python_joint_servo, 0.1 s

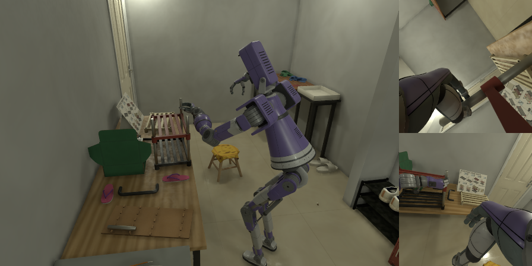R joints 71 74 -15 99 98 -84 7, 471 -349 370, -8 29 -95, 95 32 1, 71, tips 15 4 125, 21 89 125, 4 90 125, -12 90 121. L joints 75 11 -47 74 -13 -23 -40, 753 5 291, 97 25 2, -25 97 3, 13, tips 12 -32 123, 21 -59 126, 1 -60 126, -13 -60 121. Torso joints 431. Base. Camera -480 1365 955, 55 -71 -43, -79 -61 -1
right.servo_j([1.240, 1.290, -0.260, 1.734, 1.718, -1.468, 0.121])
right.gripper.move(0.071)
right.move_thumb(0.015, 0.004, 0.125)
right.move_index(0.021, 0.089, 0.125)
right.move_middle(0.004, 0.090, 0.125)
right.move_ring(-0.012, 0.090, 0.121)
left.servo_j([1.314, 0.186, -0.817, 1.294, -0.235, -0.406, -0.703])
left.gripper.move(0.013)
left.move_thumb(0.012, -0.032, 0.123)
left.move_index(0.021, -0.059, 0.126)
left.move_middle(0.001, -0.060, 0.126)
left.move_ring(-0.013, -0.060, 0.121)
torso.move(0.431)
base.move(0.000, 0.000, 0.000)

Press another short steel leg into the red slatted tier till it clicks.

right.servo_j([1.252, 1.284, -0.264, 1.729, 1.714, -1.475, 0.121])
right.move_thumb(0.015, 0.003, 0.125)
left.servo_j([1.330, 0.196, -0.840, 1.304, -0.197, -0.441, -0.708])
left.gripper.move(0.000)
left.move_thumb(0.015, -0.048, 0.117)
left.move_index(0.020, -0.049, 0.122)
left.move_middle(0.002, -0.054, 0.124)
left.move_ring(-0.013, -0.057, 0.120)
